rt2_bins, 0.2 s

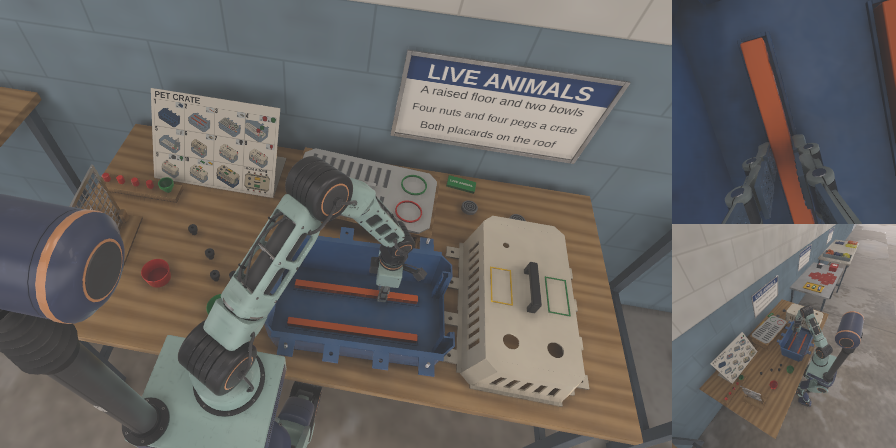R 398 -313 33, 1 -1 -100, -100 -5 -1, 19. Base. Camera -221 -220 1192, 58 6 -81, 17 -98 5

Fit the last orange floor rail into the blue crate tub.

0 128 128 128 128 128 128 188 128 128 128
